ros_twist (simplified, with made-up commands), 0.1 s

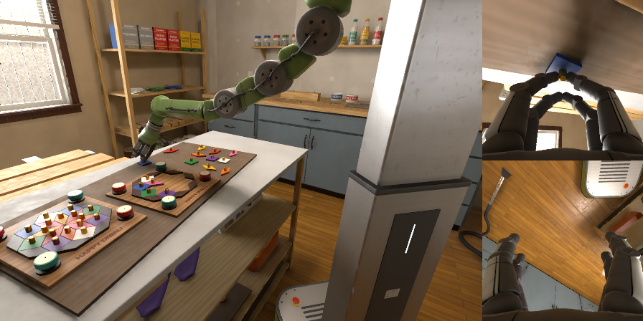R 315 -424 148, 0 0 -100, 0 100 0, 126, tips 18 -74 147, 18 74 147, -18 74 147, -18 -74 147. L 471 771 42, 18 47 -87, -93 36 0, 9, tips 19 12 146, 18 -13 146, -18 -6 146, -18 6 146. Base. Camera -613 558 442, 91 -19 -37, -20 -98 2

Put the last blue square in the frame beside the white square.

right_twist: {linear: {x: 0.000, y: 0.000, z: 0.000}, angular: {x: 0.00, y: 0.00, z: 0.00}}
right_gripper: {position: 0.126}
right_thumb: {thumb_x: 0.000, thumb_y: 0.000, thumb_z: 0.000}
right_index: {index_x: 0.000, index_y: 0.000, index_z: 0.000}
right_middle: {middle_x: 0.000, middle_y: 0.000, middle_z: 0.000}
right_ring: {ring_x: 0.000, ring_y: 0.000, ring_z: 0.000}
left_twist: {linear: {x: -0.005, y: 0.005, z: 0.023}, angular: {x: 0.00, y: 0.00, z: 0.00}}
left_gripper: {position: 0.000}
left_thumb: {thumb_x: 0.000, thumb_y: 0.000, thumb_z: 0.000}
left_index: {index_x: 0.000, index_y: 0.000, index_z: 0.000}
left_middle: {middle_x: 0.000, middle_y: 0.000, middle_z: 0.000}
left_ring: {ring_x: 0.000, ring_y: 0.000, ring_z: 0.000}
cmd_vel: {linear: {x: 0.000, y: 0.000}, angular: {z: 0.00}}
